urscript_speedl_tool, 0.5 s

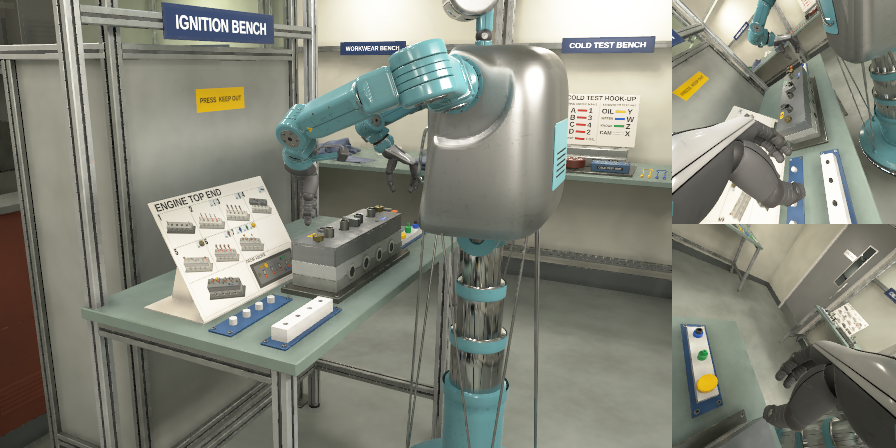R 200 364 1854, -1 100 0, 100 1 6, 37, tips 15 21 124, 24 73 125, 6 72 125. L -59 309 1274, 0 100 0, 3 0 -100, 41, tips 15 -19 125, 24 -75 125, 6 -75 125. Base. Camera 572, 0 25 97, 100 0 0

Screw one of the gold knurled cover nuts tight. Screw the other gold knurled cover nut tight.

speedl(in_tool([-0.017, -0.099, 0.012, -0.01, 0.00, 0.00]), a=5) # right
rq_move(157) # right
set_thumb([0.000, 0.000, 0.000]) # right
set_index([0.000, 0.000, 0.000]) # right
set_middle([0.000, 0.000, 0.000]) # right
speedl(in_tool([-0.081, -0.110, 0.018, 0.00, 0.00, -0.64]), a=5) # left
rq_move(158) # left
set_thumb([0.000, -0.007, 0.000]) # left
set_index([0.000, 0.002, 0.000]) # left
set_middle([0.001, 0.004, 0.000]) # left
set_base([-0.001, -0.001, 0.000])
